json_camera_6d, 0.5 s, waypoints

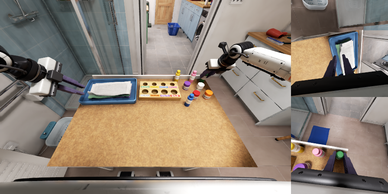R 409 -147 672, 0 21 98, 100 -1 1, 29. L -315 -35 474, 21 24 95, -2 -97 25, 24. Base. Head 0 50. Camera 473, 0 -64 -76
{"right": {"position": [0.409, -0.147, 0.672], "rotation": [-0.016, -0.977, 0.210, 1.000, -0.015, 0.005], "gripper": 0.029}, "left": {"position": [-0.315, -0.035, 0.474], "rotation": [-0.977, 0.075, 0.200, -0.023, -0.968, 0.249], "gripper": 0.024}, "base": [0.000, 0.000, 0.000], "head": [-0.002, 0.871]}

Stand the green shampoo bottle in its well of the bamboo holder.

{"right": {"position": [0.405, -0.166, 0.633], "rotation": [-0.005, -0.977, 0.214, 1.000, -0.004, 0.008], "gripper": 0.026}, "left": {"position": [-0.315, -0.035, 0.474], "rotation": [-0.977, 0.075, 0.200, -0.023, -0.968, 0.249], "gripper": 0.024}, "base": [0.000, 0.000, 0.000], "head": [-0.001, 0.871]}
